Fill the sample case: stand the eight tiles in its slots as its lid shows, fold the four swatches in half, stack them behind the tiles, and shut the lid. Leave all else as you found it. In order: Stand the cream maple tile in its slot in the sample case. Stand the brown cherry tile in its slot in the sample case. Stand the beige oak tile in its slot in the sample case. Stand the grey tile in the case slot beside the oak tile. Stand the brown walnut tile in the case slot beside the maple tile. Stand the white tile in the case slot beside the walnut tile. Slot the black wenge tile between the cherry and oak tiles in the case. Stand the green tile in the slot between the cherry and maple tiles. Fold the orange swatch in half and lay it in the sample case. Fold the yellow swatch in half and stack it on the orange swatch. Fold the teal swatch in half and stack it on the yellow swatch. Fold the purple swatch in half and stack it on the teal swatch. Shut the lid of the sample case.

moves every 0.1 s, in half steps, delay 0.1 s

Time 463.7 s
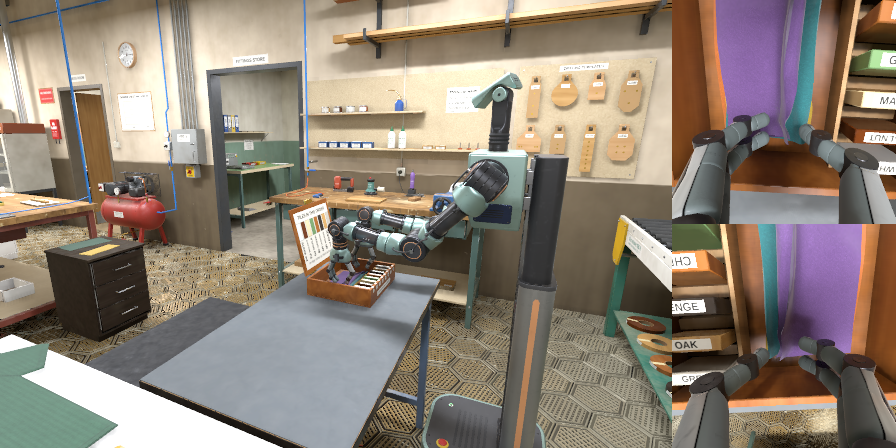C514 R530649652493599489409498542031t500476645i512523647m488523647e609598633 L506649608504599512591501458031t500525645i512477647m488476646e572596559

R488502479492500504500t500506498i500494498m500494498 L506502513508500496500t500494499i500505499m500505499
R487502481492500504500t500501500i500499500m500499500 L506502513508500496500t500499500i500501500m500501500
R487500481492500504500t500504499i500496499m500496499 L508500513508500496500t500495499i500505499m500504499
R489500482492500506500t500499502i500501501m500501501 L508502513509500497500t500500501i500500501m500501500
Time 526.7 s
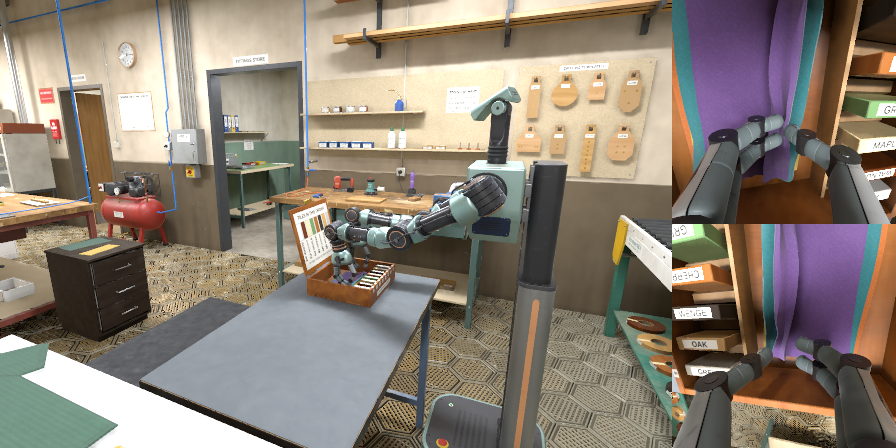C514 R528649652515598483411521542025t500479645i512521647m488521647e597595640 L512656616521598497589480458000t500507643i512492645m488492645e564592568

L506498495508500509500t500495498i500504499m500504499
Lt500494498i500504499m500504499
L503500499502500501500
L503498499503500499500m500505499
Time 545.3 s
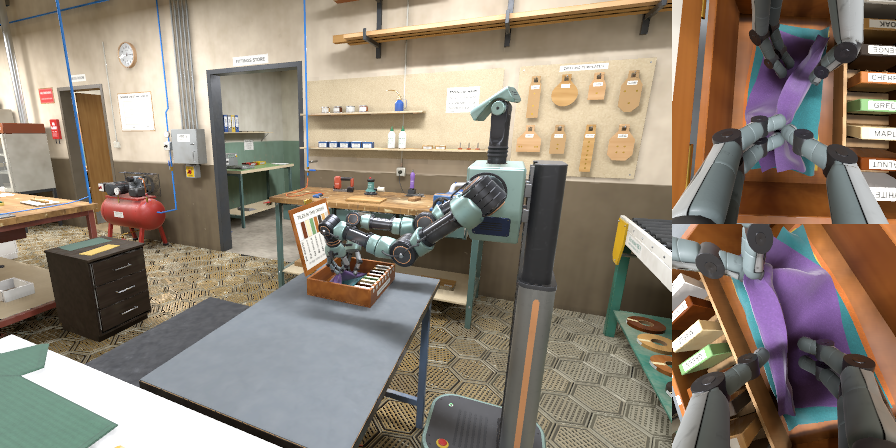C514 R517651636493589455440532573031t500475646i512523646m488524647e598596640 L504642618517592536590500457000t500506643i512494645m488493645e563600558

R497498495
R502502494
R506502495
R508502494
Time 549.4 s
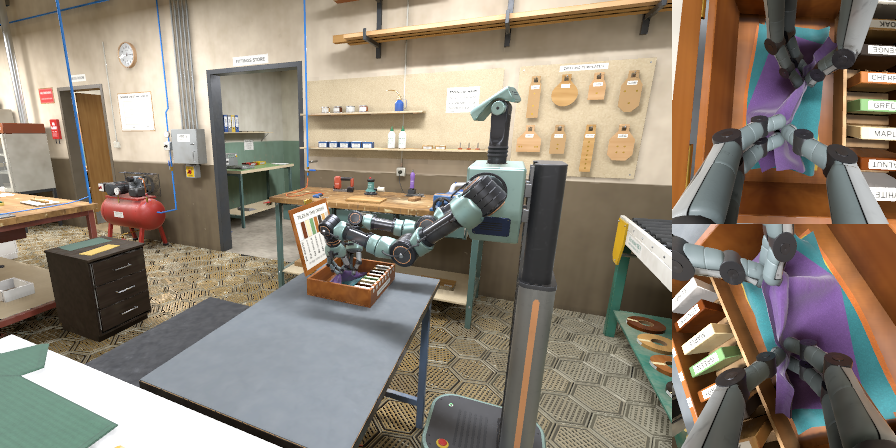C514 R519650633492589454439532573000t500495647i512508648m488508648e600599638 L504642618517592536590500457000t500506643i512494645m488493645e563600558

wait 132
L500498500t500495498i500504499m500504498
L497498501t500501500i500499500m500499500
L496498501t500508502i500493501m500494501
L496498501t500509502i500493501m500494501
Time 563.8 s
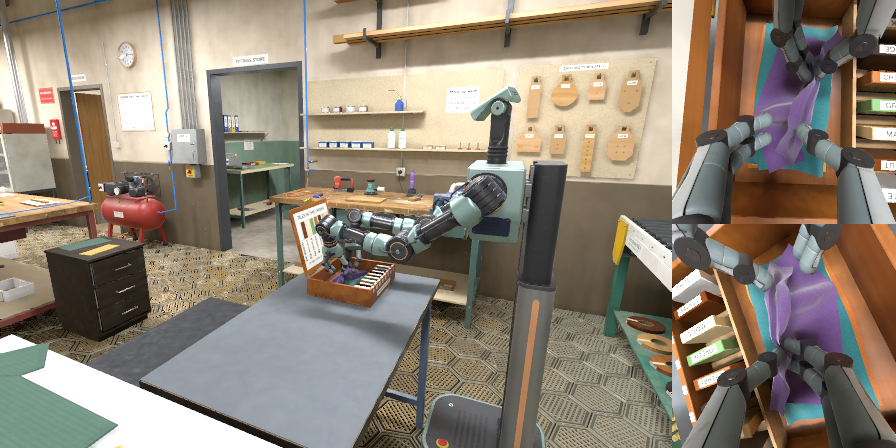C514 R518647635493590457430526567000t500495647i512508648m488507648e599597638 L501643620517592536590500457028t500523646i512478647m488478647e560596559

R501488503505488504500 L497500503t500506500i500494500m500494500
R503488503505488506500 L495498503t500503500i500496500m500496500
R503488503505486506500 L496498501t500506500i500494500m500494500
R505488504505486504500 L498500499i500496500m500496500
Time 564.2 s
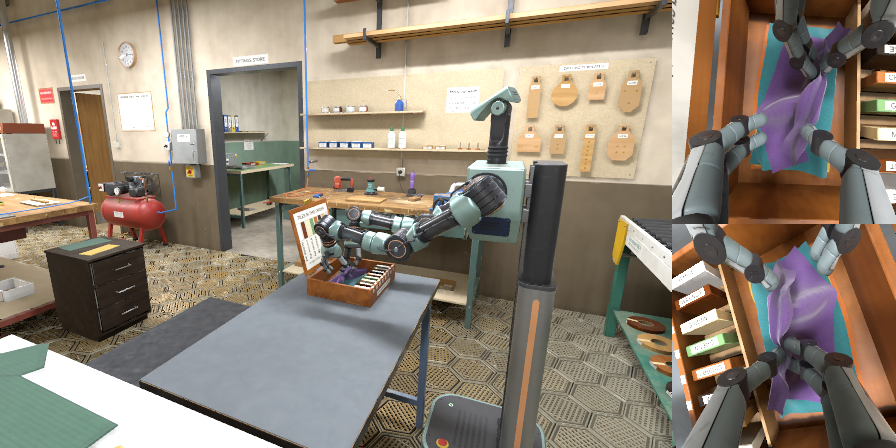C514 R518645636494591459424522561000t500495646i512508648m488507648e598597638 L500643621517592536590500457039t500528646i512472647m488472647e559595559

R503486503505486504500
R501488503505486506500
R503488503505486506500 L502498501
R503488503505488504500
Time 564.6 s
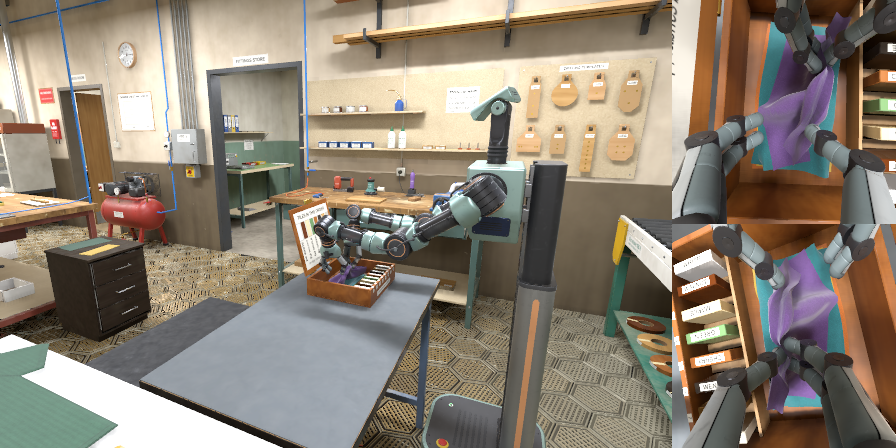C514 R518643637495592462418517554000t500495646i512508648m488507648e598596637 L499644621517592536590500457045t500532646i512470647m488470647e558594559

R504492501503492503500
L503498499
L503500499
hold
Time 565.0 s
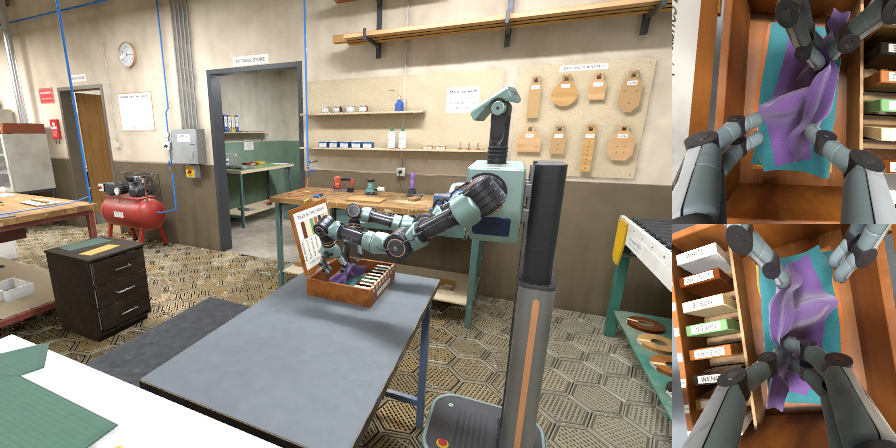C514 R518642637495593463415515551000t500495646i512508648m488507648e598596637 L499644621517592536590500457045t500532646i512470647m488470647e558594559

hold
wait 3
L513502494503498490500
L523506488506498481500
L526510485508498475500
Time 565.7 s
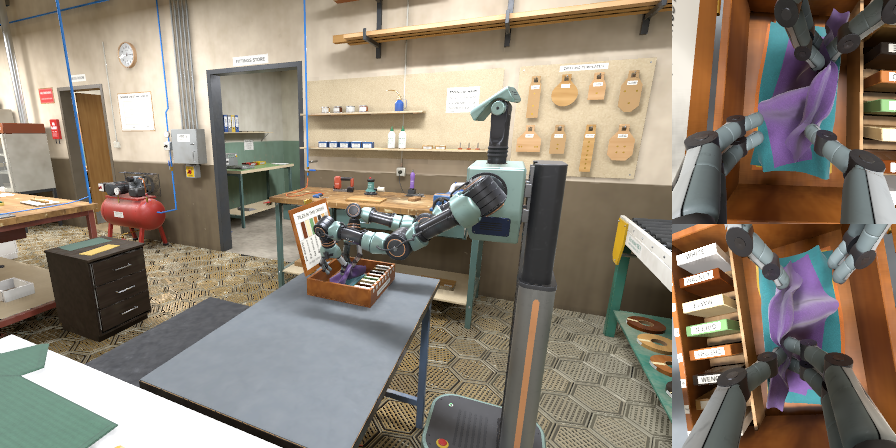C514 R518642637495593463416515551000t500495646i512508648m488507648e598596637 L501645620520591537591497458045t500532646i512470647m488470647e558595558

L523512488509500478500
L515514492507500483500
L510516495506498487500
L507518498505498491500
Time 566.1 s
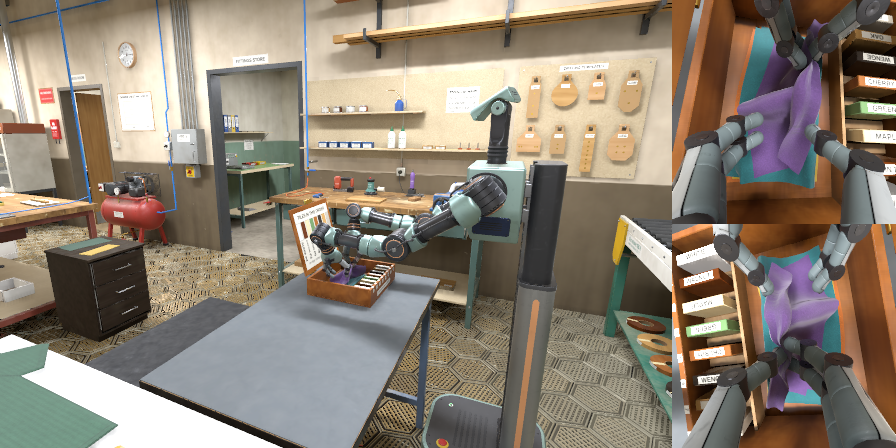C514 R518642637495593463416515551000t500495646i512508648m488507648e598596637 L504648618532585542590486458045t500532646i512470647m488470647e555594555

L507520498505498491500
L507520498505500491500
L505518497504500493500t500499500
L507510498501500496500t500496499i500503499m500503499
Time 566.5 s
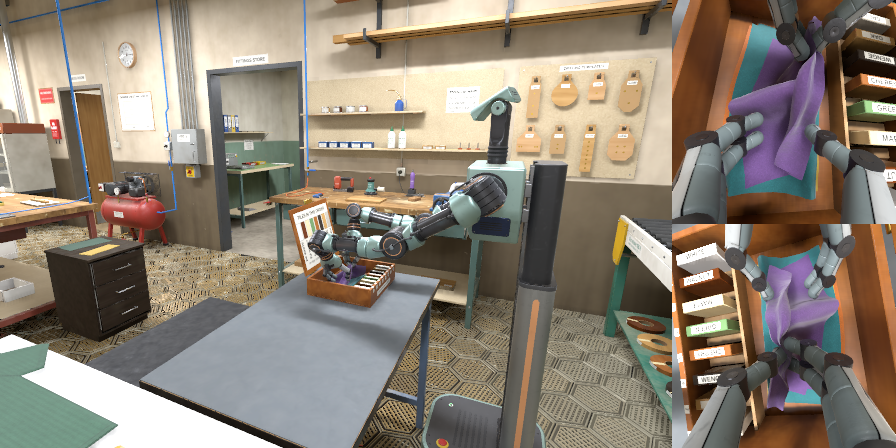C514 R518642637495593463416515551000t500495646i512508648m488507648e598596637 L505652618538581545589482458045t500532646i512470647m488470647e552591555

L509502497t500496500i500503500m500504500
L509498497m500502500
L510498495t500494498i500505499m500505499
L510498495t500489497i500509498m500509498
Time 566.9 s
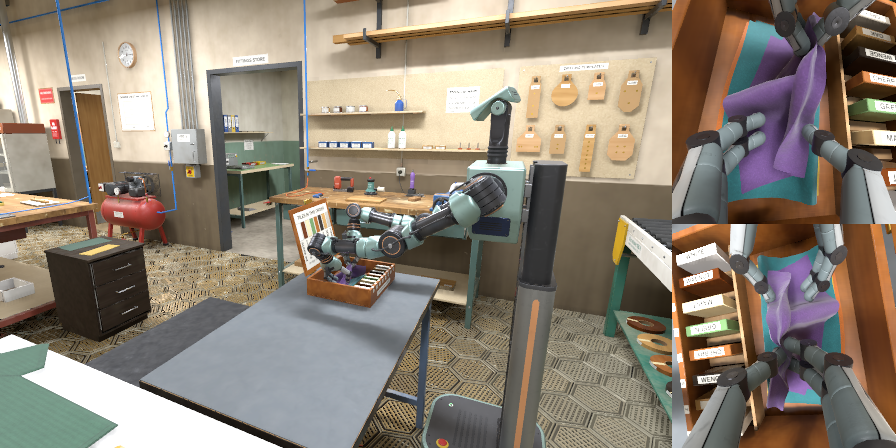C514 R518642637495593463416515551000t500495646i512508648m488507648e598596637 L506653618538581545589481458038t500528645i512472646m488472646e553592554

L510498495t500489497i500509498
L509498497i500507499m500507499
L509500497t500495499i500505499m500505499
Lt500496500i500505500m500505500
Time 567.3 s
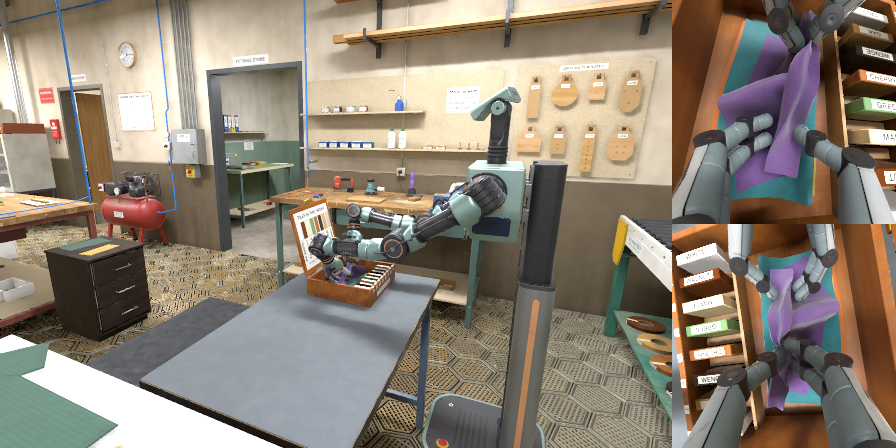C514 R518642637495593463416515551000t500495646i512508648m488507648e598596637 L507654617538581545589481458018t500517642i512481645m488481645e555595554

Lt500505503i500497502m500497502
Lt500501502i500499501m500499501
L503496499t500496500i500503500m500503500
Lt500503501i500498501m500498501
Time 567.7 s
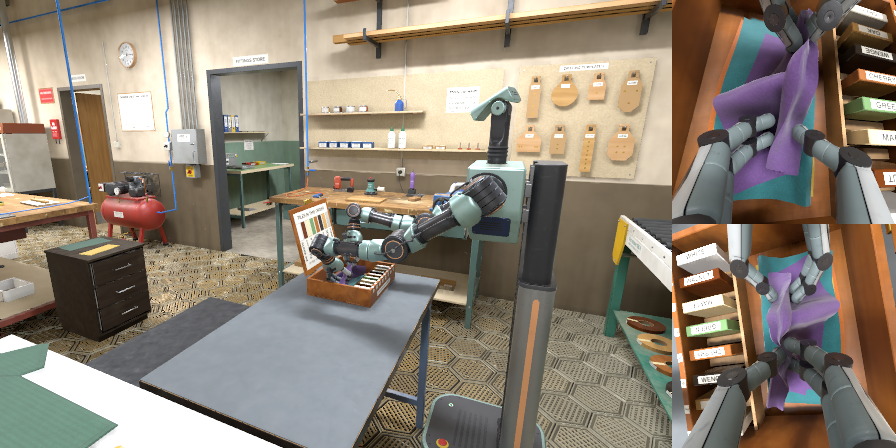C514 R518642637495593463416515551000t500495646i512508648m488507648e598596637 L508654617538581545589481458019t500518644i512482646m488482646e555595554

hold
hold
hold
hold
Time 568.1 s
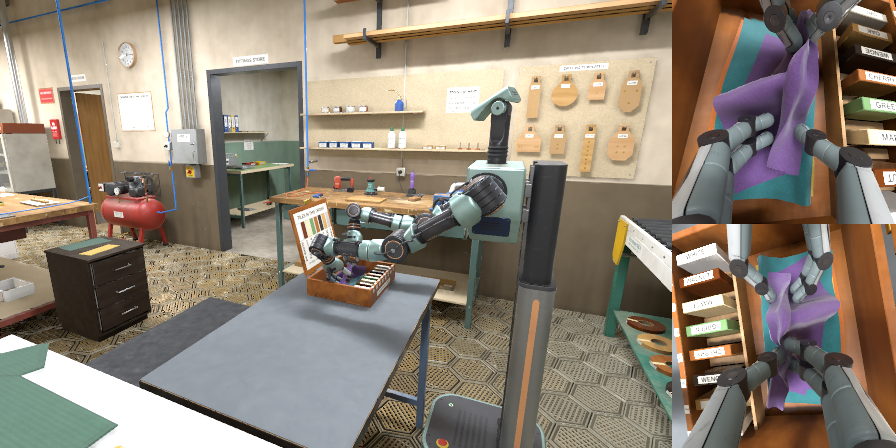C514 R518642637495593463416515551000t500495646i512508648m488507648e598596637 L508654617538581545589481458024t500521645i512480647m488480647e555595554

hold
L505498497t500499500i500501500m500502500
L507496498t500494498i500505498m500505498
L508496496t500489496i500509497m500509497
L507496498t500498500i500502500m500503500
L508496496502500501500m500499501
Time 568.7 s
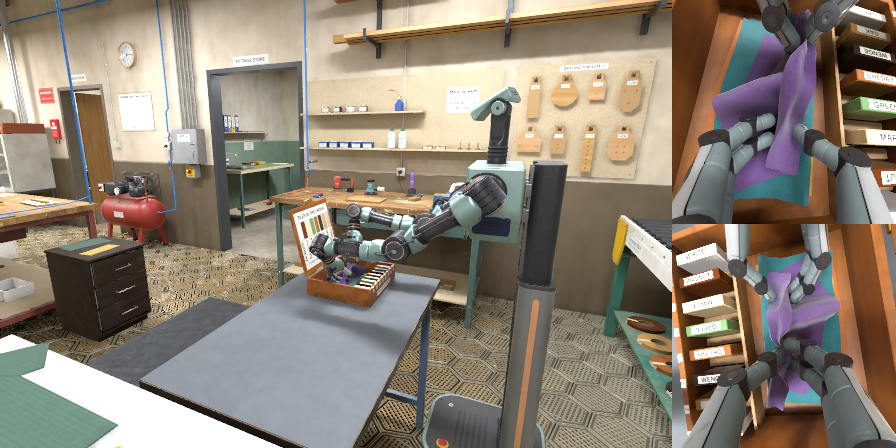C514 R518642637495593463416515551000t500495646i512508648m488507648e598596637 L508653617538581545589481458011t500514643i512486645m488486645e556596553

L507494498503500503500t500498500i500501500m500502500
L508494496503500505500t500491497i500507498m500507498
L507492498503500505500t500489496i500508497m500508497
L507492498i500507498m500507498
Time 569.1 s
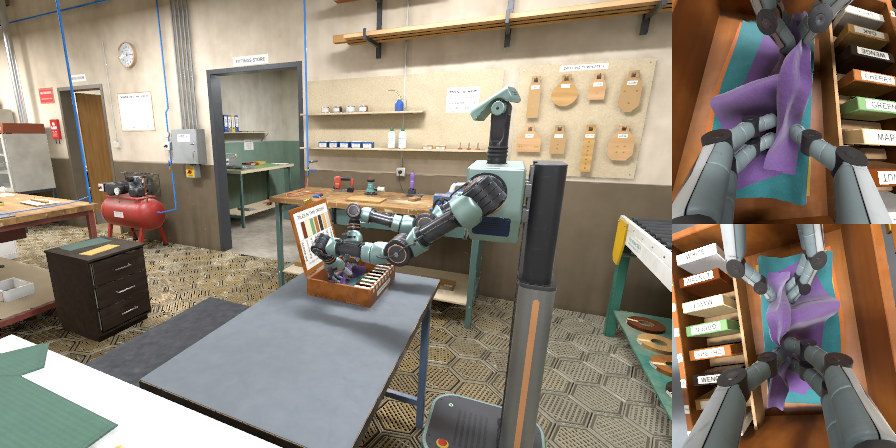C514 R518642637495593463416515551000t500495646i512508648m488507648e598596637 L509653616537581546589484458005t500510642i512488645m488489645e559599552

L507492498503500505500t500495499i500505499m500505499
L507494498
L507494498501500504500t500497499i500504499m500503499
L505496497501500503500t500496499i500504499m500504499
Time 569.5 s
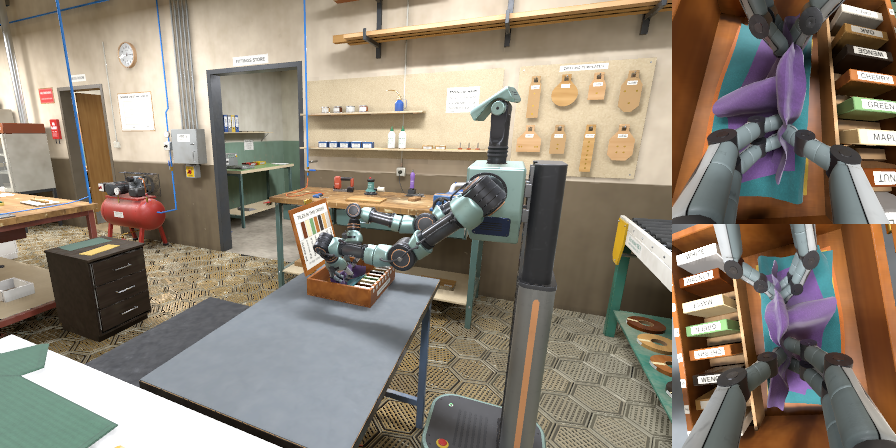C514 R518642637495593463416515551000t500495646i512508648m488507648e598596637 L510652616534581547590487458000t500506642i512492644m488493644e561602551

Li500505499
hold
Lt500495498m500505499
Lt500494498
L502496501i500505498
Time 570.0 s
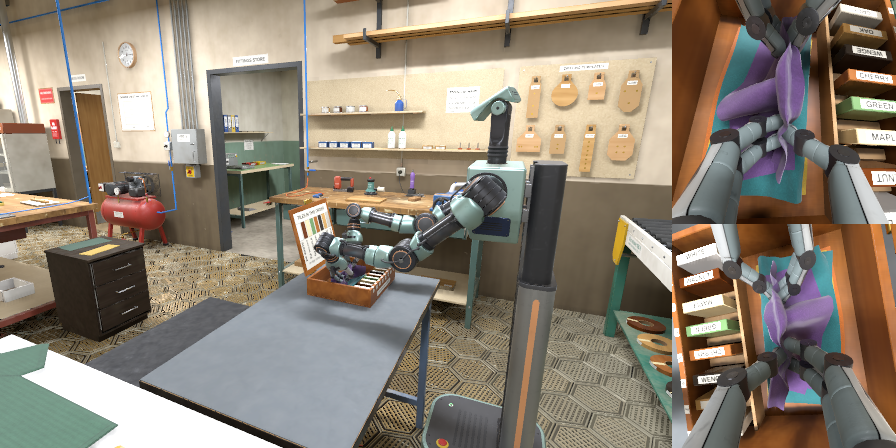C514 R518642637495593463416515551000t500495646i512508648m488507648e598596637 L510652616534581548590488458000t500505642i512493645m488493645e561603551

Lm500506498
Lt500494497i500506498
hold
Lt500493497
Li500506498
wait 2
Lm500507498
L501494498497500501500m500507497
R500496500502496501500 L499486497495500503500i500507497
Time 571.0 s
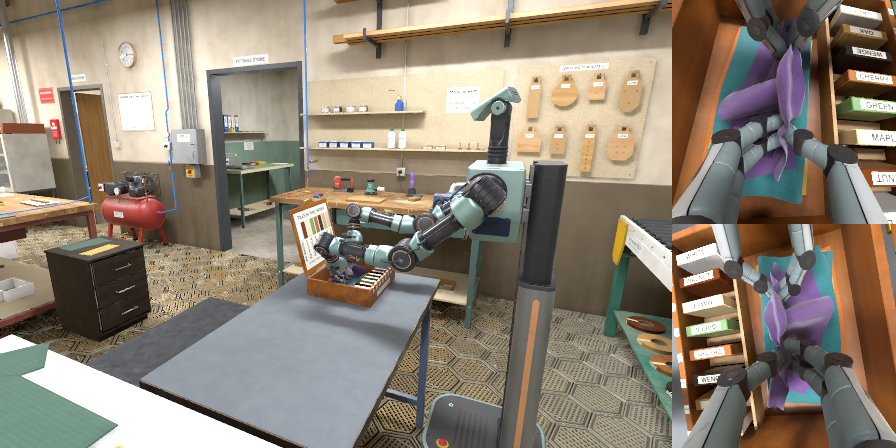C514 R518642637495593463416515551000t500495646i512508648m488507648e598596637 L510651616533581547590488458000t500505643i512493645m488494645e561602551

R500494500 L497478497492500506500
R500492500502496501500 L497476497490502505500
R502494501502494501500 L497476497490502505500
R500494500 L494476498490502505500
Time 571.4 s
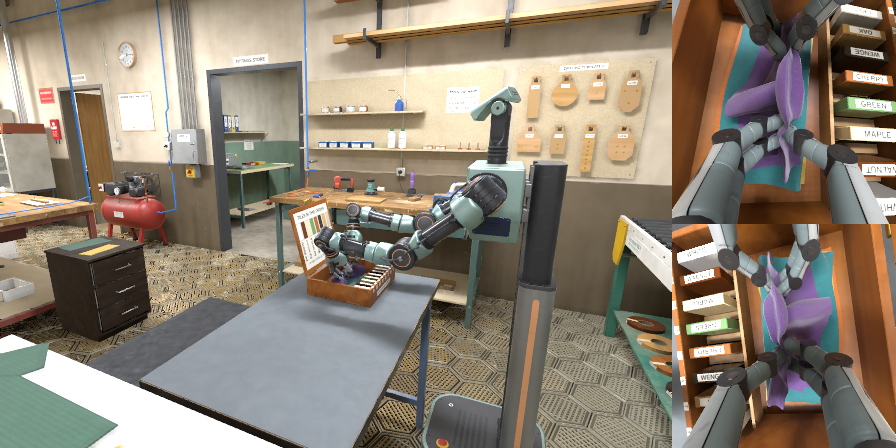C514 R518641637496593464414515548000t500495646i512508648m488507648e597595637 L508647616531585542590488458000t500505643i512493645m488494645e561601553

R500494500499496502500 L495478496490502505500
R498492499501496503500 L495476496490502505500
R497490501501494503500 L494476498490500505500
R496486501501496503500 L494474498492500506500
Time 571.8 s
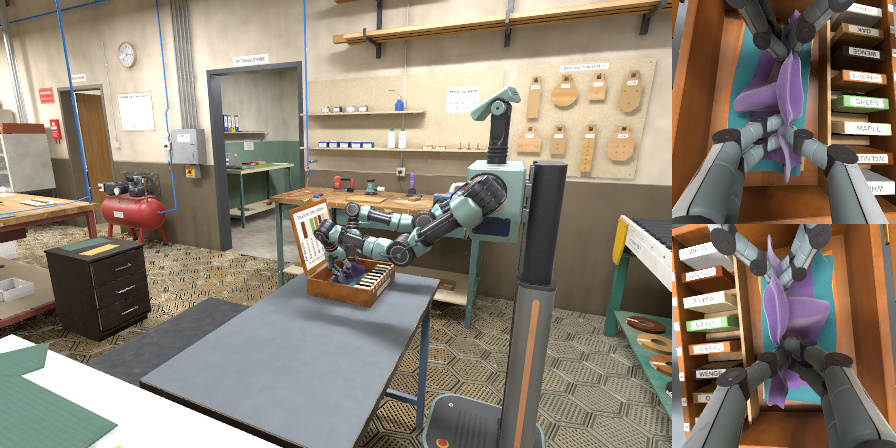C514 R517640637496593465412513546000t500495646i512508648m488507648e596594637 L507643615528589535590488458000t500505643i512493645m488494645e560599556

R496484501501496503500 L492474498492502506500
R494484500503496503500 L492474499492502506500
R494482500503496503500 L492474499492502506500
R493482502503498503500 L492476498491500508500
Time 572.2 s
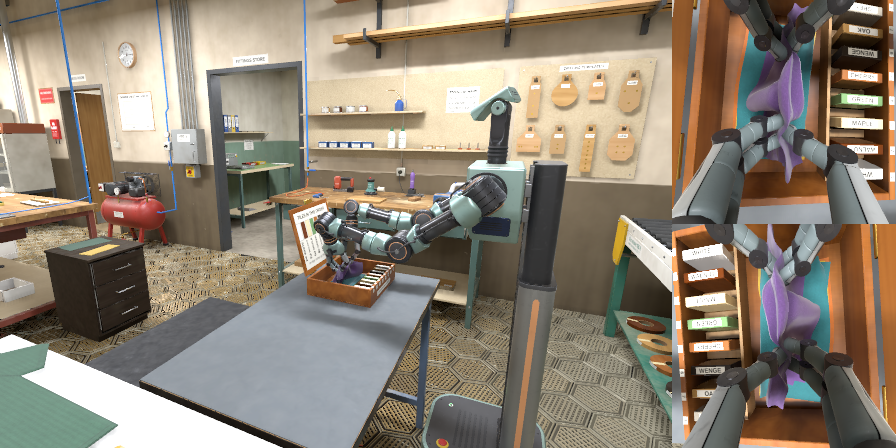C514 R515637638495594466411511543000t500495646i512508648m488507648e595592637 L505638615525592530590490458000t500505643i512493645m488494645e559596558

R491480501503498505500 L490474499493500508500
R491480501503498505500 L489476501496500507500
R489478503505500506500 L489476503498502508500
R489478503505500506500 L489476503499502508500
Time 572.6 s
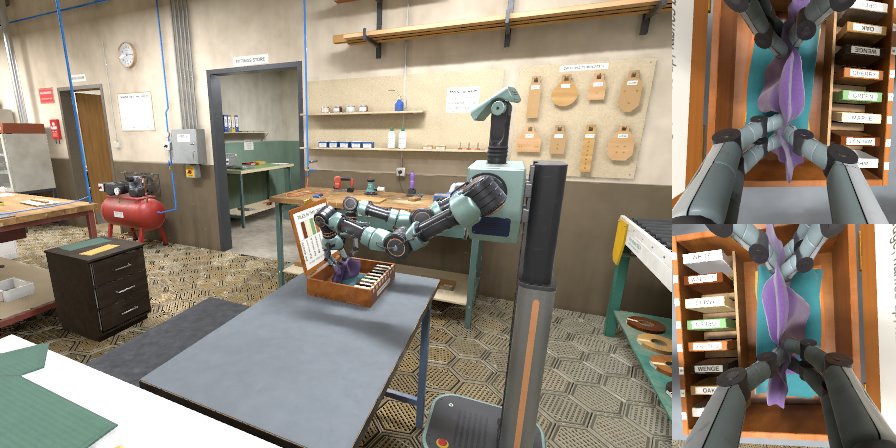C514 R512634638492594468410507543000t500495646i512508648m488507648e593590637 L502634615520594526590493458000t500505643i512493645m488494645e558593560

R488478505505500506500 L487476502499500508500
R488478505503500505500 L487478502500500506500
R486478504502500507500 L486478504500500506500
R486478504504500508500 L487478502501500509500
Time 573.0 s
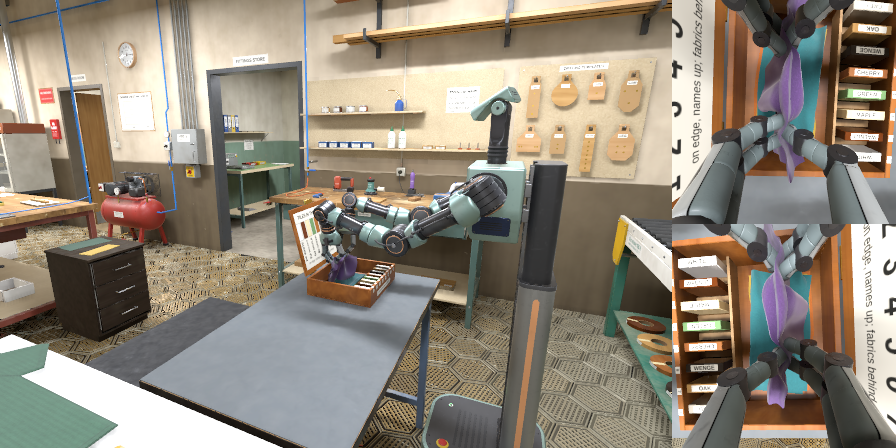C514 R509630639488595470410502543000t500495646i512508648m488507648e592588637 L498630616515595526590497457000t500505643i512493645m488494645e557591561

R491482503 L491482501
L498490499
hold
hold
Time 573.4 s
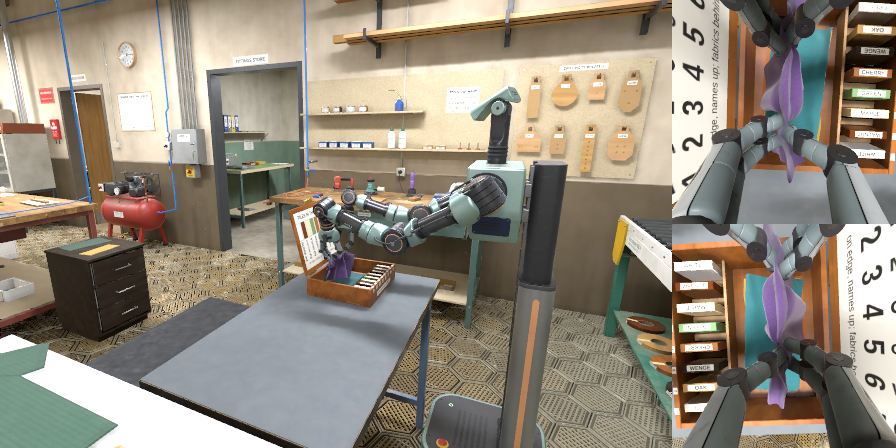C514 R507628640487595472410500543000t500495646i512508648m488507648e591587637 L497627616513595527590500457000t500505643i512493645m488494645e556591561

hold
hold
hold
hold
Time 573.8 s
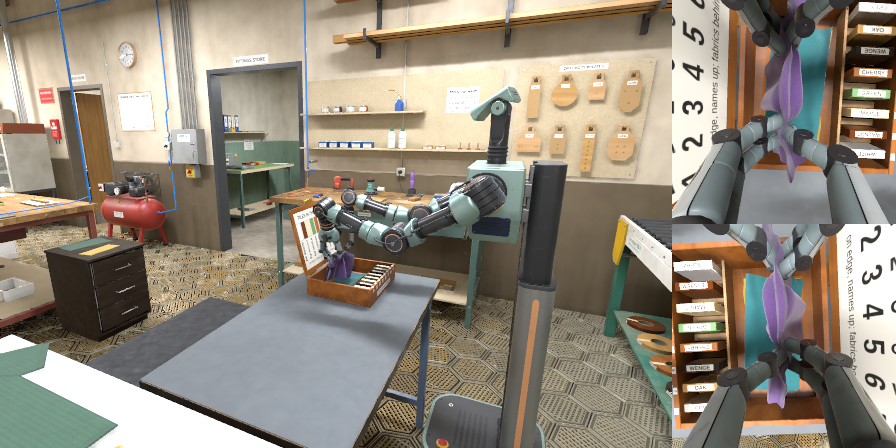C514 R507628640487595472410500543000t500495646i512508648m488507648e592587637 L497627616513595527590500457000t500505643i512493645m488494645e556591561

hold
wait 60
R503496499 L502496501
R501486503 L499486502
R500474506 L498474506
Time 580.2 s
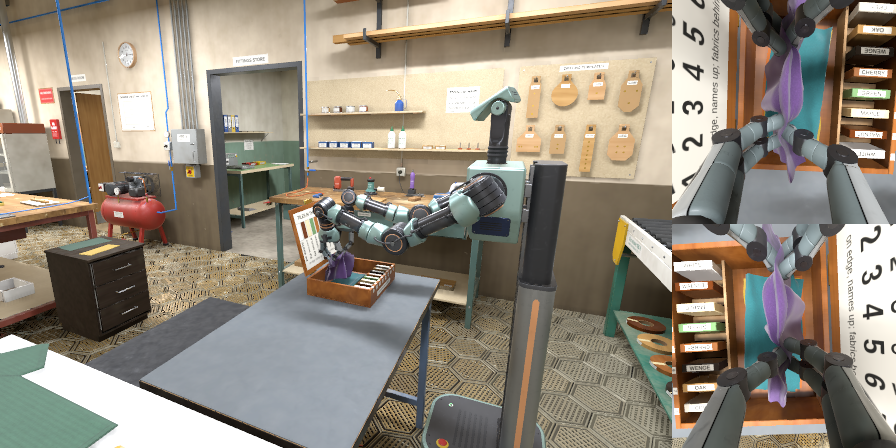C514 R507627640487595472410500543000t500495646i512508648m488507648e591587638 L497627616513595527590500457000t500505643i512493645m488494645e556590561

R501468511 L499468508
R501470511 L501470511
R501474515 L502474513499500502500
R505478518501500503500 L503478516
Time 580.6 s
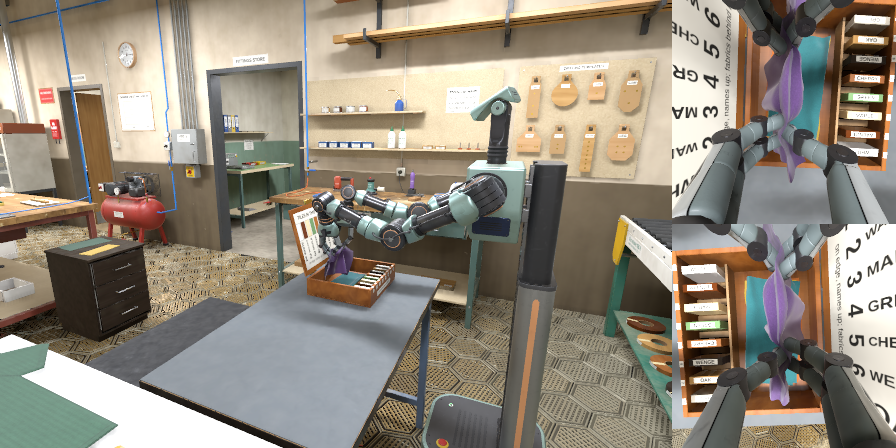C514 R507621642486595472410500543000t500495646i512508648m488507648e590584640 L496621619512596527590500457000t500505643i512493645m488494645e555586563

R509484524 L507484523501500503500
R510488528501500503500 L510486528
R511492533501500503500 L511490531503500503500
R512494533501500504500 L511494531503500505500
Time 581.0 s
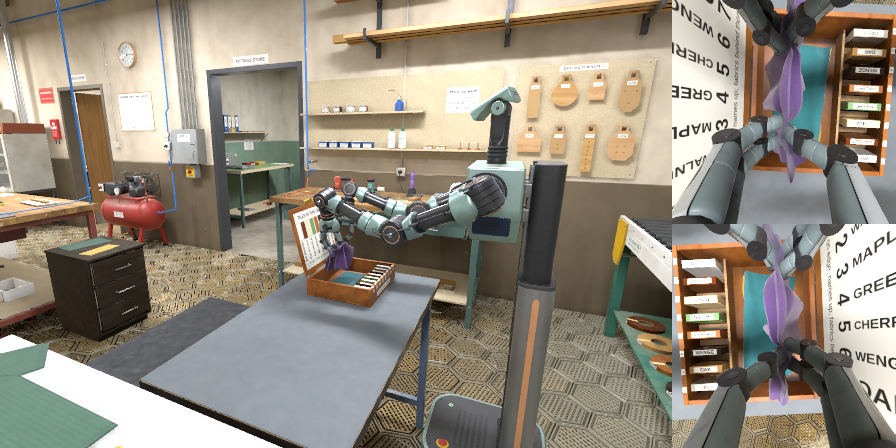C514 R508619648485595472410498543000t500495646i512508648m488507648e591584643 L497619624511595528590502457000t500505643i512493645m488494645e555584566

R513496531501500504500 L512496533
R512496533503500505500 L511494533501500504500
R509496530505498506500 L507494530502500507500
R506496527504498508500 L506496527504500508500
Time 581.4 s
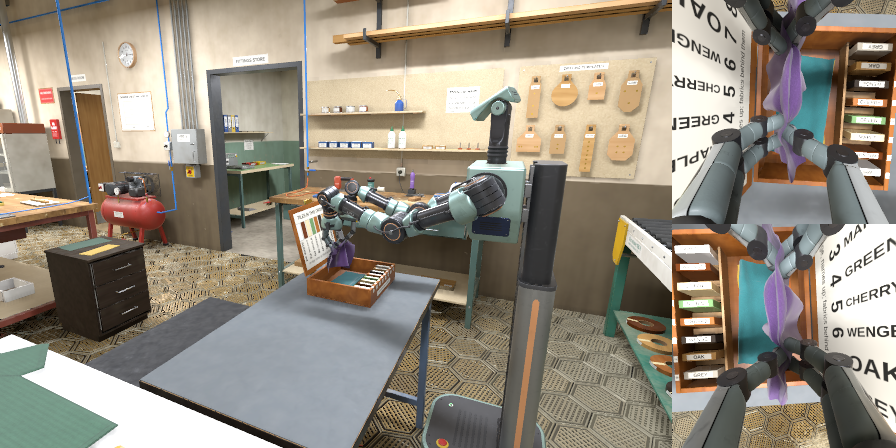C514 R509618655481595474410494542000t500495646i512508648m488507648e593587646 L499618631508596528590505457000t500505643i512493645m488494645e557582570

R503500524504500508500 L503500524505500510500
R500502521505500510500 L500500519505500510500
R498500512 L499500510504500508500
R501498504
